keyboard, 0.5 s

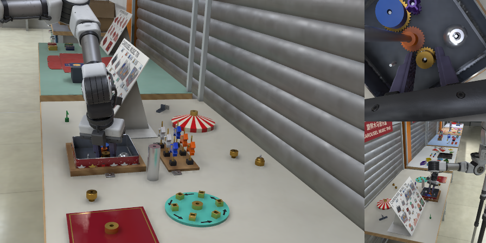R -178 481 1116, 5 93 37, 99 0 -13, 30. Base. Camera 509, 2 31 95, 100 -7 0

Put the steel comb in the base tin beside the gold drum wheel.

> a7 r34 s11 e6
